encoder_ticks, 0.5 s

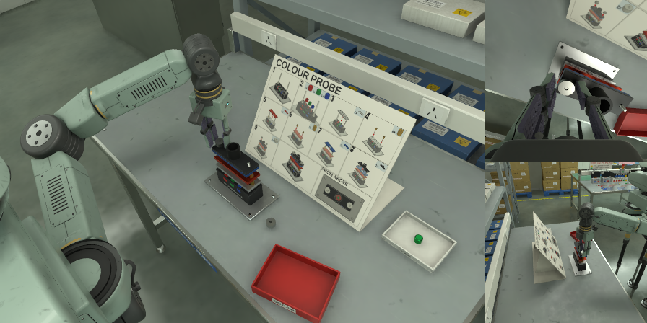R joints -79 106 74 99 71 102 133, 658 212 159, 0 0 -100, 37 -93 0, 33. Torso joints 588. Base. Camera 267 -413 820, 41 56 -72, 73 -67 -11
1154,3257,2892,3175,2855,3213,3564,33,588,0,0,2048

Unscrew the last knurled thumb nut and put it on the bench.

1165,3219,2862,3175,2885,3249,3917,20,588,0,0,2048
